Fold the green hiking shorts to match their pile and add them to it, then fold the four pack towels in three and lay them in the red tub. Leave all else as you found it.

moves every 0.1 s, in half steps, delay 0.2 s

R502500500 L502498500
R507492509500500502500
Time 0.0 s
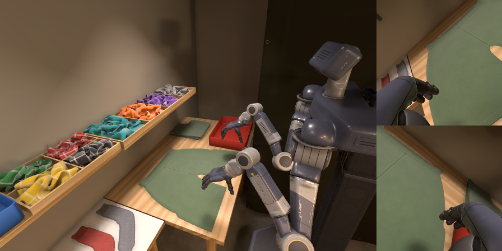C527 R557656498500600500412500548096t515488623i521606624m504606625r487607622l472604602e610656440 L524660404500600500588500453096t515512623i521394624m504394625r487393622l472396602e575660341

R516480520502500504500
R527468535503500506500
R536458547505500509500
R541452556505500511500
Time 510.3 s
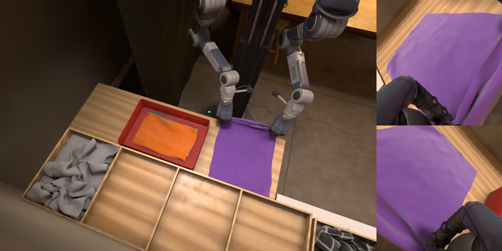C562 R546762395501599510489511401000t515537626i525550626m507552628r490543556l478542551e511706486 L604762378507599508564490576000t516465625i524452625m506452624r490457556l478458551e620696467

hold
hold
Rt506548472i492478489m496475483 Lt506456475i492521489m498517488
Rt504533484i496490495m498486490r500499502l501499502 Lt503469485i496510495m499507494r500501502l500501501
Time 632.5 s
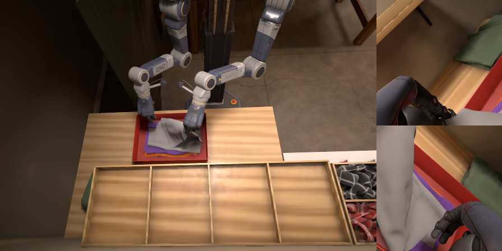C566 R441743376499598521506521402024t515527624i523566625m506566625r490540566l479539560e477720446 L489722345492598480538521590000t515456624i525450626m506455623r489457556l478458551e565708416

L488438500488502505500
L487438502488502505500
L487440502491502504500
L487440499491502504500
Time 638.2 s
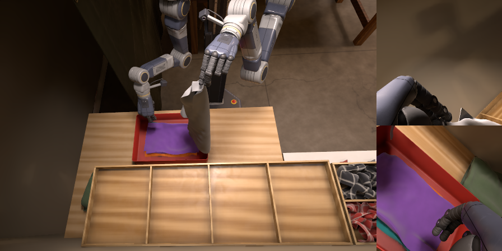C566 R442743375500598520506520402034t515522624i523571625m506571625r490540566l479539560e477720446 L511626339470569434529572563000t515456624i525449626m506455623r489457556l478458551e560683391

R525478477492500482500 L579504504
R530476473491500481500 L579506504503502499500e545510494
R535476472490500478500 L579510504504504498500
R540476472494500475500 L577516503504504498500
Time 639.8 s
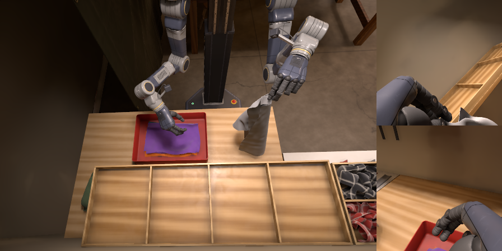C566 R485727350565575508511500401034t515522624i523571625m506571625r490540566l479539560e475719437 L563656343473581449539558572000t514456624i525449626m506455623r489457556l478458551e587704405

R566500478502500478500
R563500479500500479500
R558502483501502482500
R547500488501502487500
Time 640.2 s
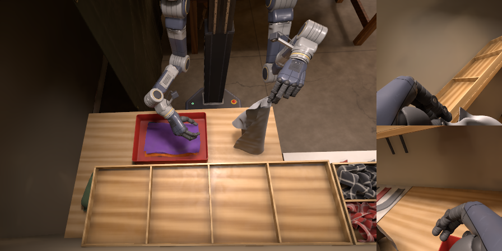C566 R500728345577564510512501401034t515522624i523571625m506571625r490540566l479539560e476719437 L564659342473583450539556573000t514456624i525449626m506455623r489457556l478458551e587705406

R534500494501500491500
R517498498
hold
R499500502
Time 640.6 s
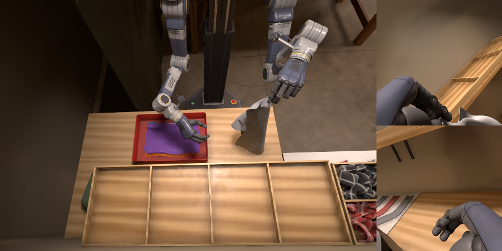C566 R508728343581558510512500401034t515522624i523571625m506571625r490540566l479539560e477719437 L564659343473583450539556573000t514456624i525449626m506455623r489457556l478458551e587705406

hold
hold
hold
hold
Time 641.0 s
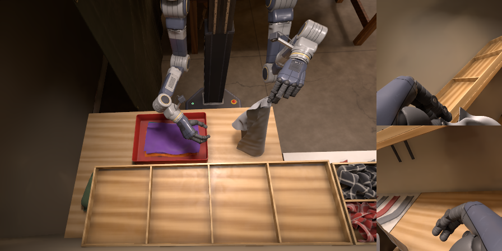C566 R508728342581558510512500401034t515522624i523571625m506571625r490540566l479539560e477719437 L564659343473583450539556573000t515456624i525449626m506455623r489457556l478458551e587705406

R497500501 L498500503
hold
hold
hold
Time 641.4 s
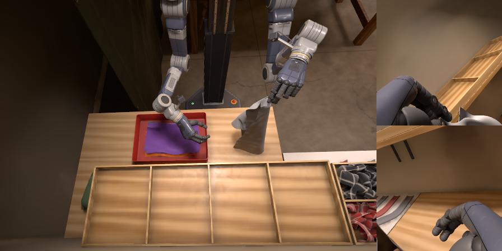C566 R508728342581558510512500401034t515522624i523571625m506571625r490540566l479539560e477719437 L563659343473583450539556573000t515456624i525449626m506455623r489457556l478458551e587705406

hold
R501498503
hold
hold
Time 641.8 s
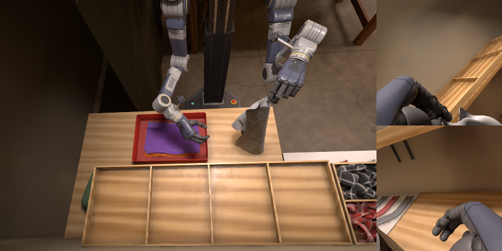C566 R508728342581558510511500401034t515522624i523571625m506571625r490540566l479539560e477719437 L563659343473583450539556573000t515456624i525449626m506455623r489457556l478458551e587705406

hold
hold
hold
hold
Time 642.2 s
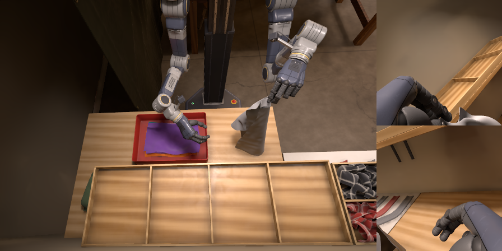C566 R508728342581558510512500401034t515522624i523571625m506571625r490540566l479539560e477719437 L563659343473583450539556573000t515456624i525449626m506455623r489457556l478458551e587705406

hold
hold
hold
hold
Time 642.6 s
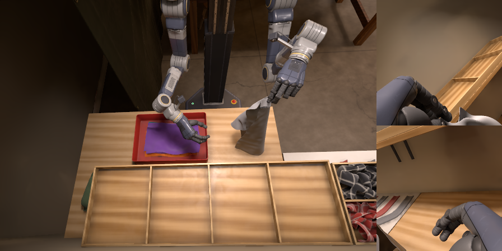C566 R508728342581558510512500401034t515522624i523571625m506571625r490540566l479539560e477719437 L563659343473583450539556573000t515456624i525449626m506455623r489457556l478458551e587705406

hold
hold
hold
hold
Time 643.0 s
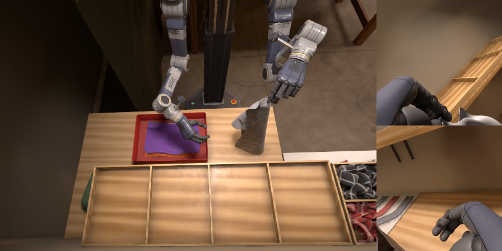C566 R508728342581558510512500401034t515522624i523571625m506571625r490540566l479539560e477719437 L563659343473583450539556573000t515456624i525449626m506455623r489457556l478458551e587705406

hold
hold
hold
hold
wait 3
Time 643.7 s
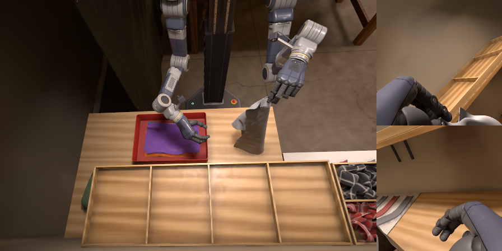C566 R508728342581558510512500401034t515522624i523571625m506571625r490540566l479539560e477719437 L563659343473583450539556573000t515456624i525449626m506455623r489457556l478458551e587705406

hold
hold
hold
hold
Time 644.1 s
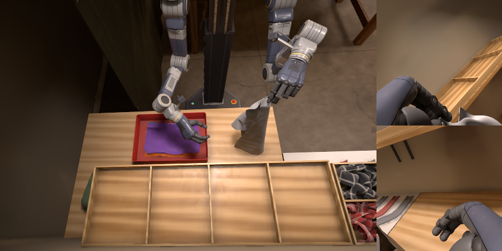C566 R508728342581558510512500401034t515522624i523571625m506571625r490540566l479539560e477719437 L563659343473583450539556573000t515456624i525449626m506455623r489457556l478458551e587705406

hold
hold
R494500503 L495506504
R484502504 L488516505500502500500
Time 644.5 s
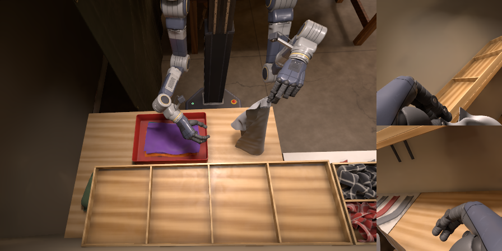C566 R508728342581558510512500401034t515522624i523571625m506571625r490540566l479539560e477719437 L563659343473583450539556573000t515456624i525449626m506455623r489457556l478458551e587705406

R476504505 L479526504
R472506504 L472534504500504500500
R467508504499500502500 L469538505
R466510503 L466540506500502500500
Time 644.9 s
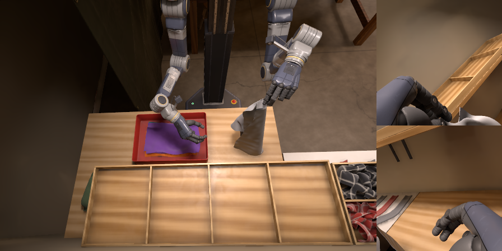C566 R503729343581558510511500401034t515522624i523571625m506571625r490540566l479539560e476719437 L559665343473583451541556572000t515456624i525449626m506455623r489457556l478458551e586709412

R466510503499500502500 L464540507500504500500
R465512505 L462538506
R466514506501500503500 L464538507500502500500
R466514506500500504500 L463538508500502500500
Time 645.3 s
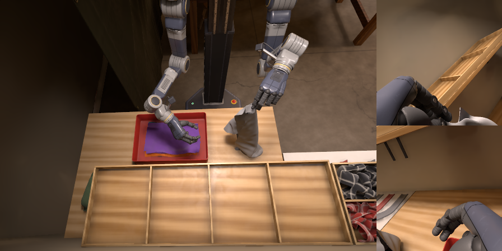C566 R495732343580559509511500401034t515522624i523571625m506571625r490540566l479539560e475719435 L551674344472583452542556571000t515456624i525449626m506455623r489457556l478458551e583714421

R467514504500500504500 L461538507
R469516505500500504500 L461536507499502502500
R471516506499500506500 L458532508499504502500
R471518506499500506500 L455528509
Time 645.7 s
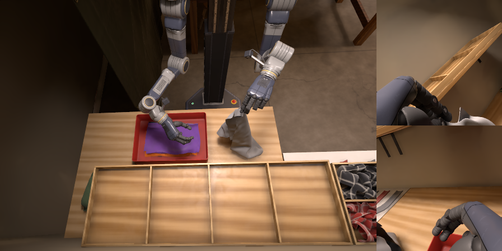C566 R488736344578561509511500401034t515522624i523571625m506571625r490540566l479539560e474719434 L542682345471583452543556570000t515456624i525449626m506455623r489457556l478458551e582717430

R471518506499500506500 L451522508500502500500
R473520507500500504500 L449518507500502500500
R474520508500500504500 L449516507501504498500
R477518507500500504500 L449516507
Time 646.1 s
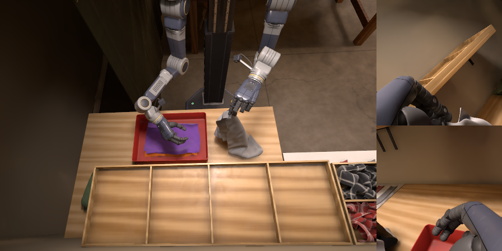C566 R481740345576564509511500401034t515522624i523571625m506571625r490540566l479539560e473719434 L531688346470583453545556570000t514456624i525449626m506455623r489457556l478458551e581718434

R483514506500500504500 L449512507500502500500
R488510505 L449510507
R494506503 L451506508500502500500
L457506507
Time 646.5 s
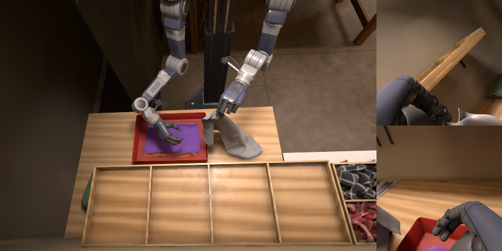C566 R477744346574567509511500401034t515522624i523571625m506571625r490540566l479539560e473718433 L520691347470583454546555569000t514456624i525449626m506455623r489457556l478458551e579718433

R502498501499500502500 L465502505500502500500
L475498506
L488498505
hold
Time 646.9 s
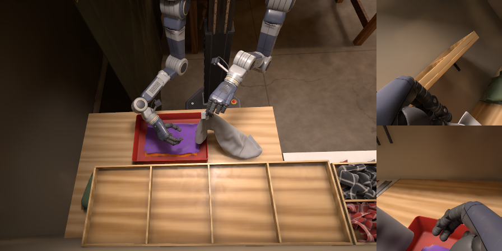C566 R476744346574567508511500401034t515522624i523571625m506571625r490540566l479539560e473718433 L511692348469584455548555569000t514456624i525449626m506455623r489457556l478458551e577717431

hold
hold
hold
hold
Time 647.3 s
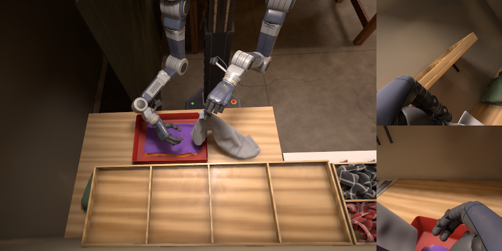C566 R476744346574567508511500401034t515522624i523571625m506571625r490540566l479539560e473718433 L511692348469584455548555569000t514456624i525449626m506455623r489457556l478458551e577717431

L503498502
R503498502
hold
hold
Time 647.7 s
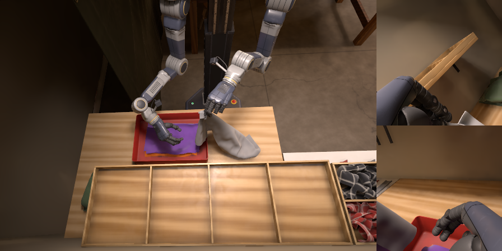C566 R476744346574567508511500401034t515522624i523571625m506571625r490540566l479539560e473718433 L511692348469584455548555569000t514456624i525449626m506455623r489457556l478458551e577717431

hold
hold
hold
hold
